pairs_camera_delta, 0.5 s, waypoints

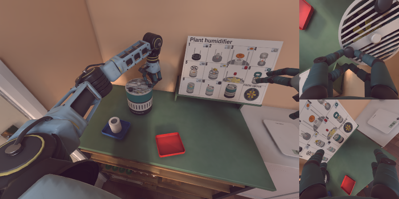R 394 -16 349, 24 14 96, 52 82 -25, 112, tips 19 -66 131, 19 66 131, -19 66 131, -19 -66 131. L 14 -96 673, 1 72 69, -74 -46 49, 19, tips 18 18 130, 19 -18 132, -19 -7 127, -19 6 127. Base. Head 32 44. Camera 1416, 0 -72 -69

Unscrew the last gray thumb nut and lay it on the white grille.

R: position x=+0 y=+0 z=+0 rotation rx=+0.1 ry=-0.3 rz=+0.3 thumb thumb_x=+0 thumb_y=+0 thumb_z=+0 index index_x=+0 index_y=+0 index_z=+0 middle middle_x=+0 middle_y=+0 middle_z=+0 ring ring_x=+0 ring_y=+0 ring_z=+0 | L: position x=-19 y=-5 z=+1 rotation rx=-0.3 ry=-45.3 rz=-43.5 grip=-14 thumb thumb_x=+0 thumb_y=-9 thumb_z=-3 index index_x=+0 index_y=+18 index_z=-7 middle middle_x=+0 middle_y=+3 middle_z=-2 ring ring_x=+0 ring_y=-5 ring_z=-2 | base forward=+0 left=+0 turn_left=+0.0 | head pan=-0.1 tilt=+0.0
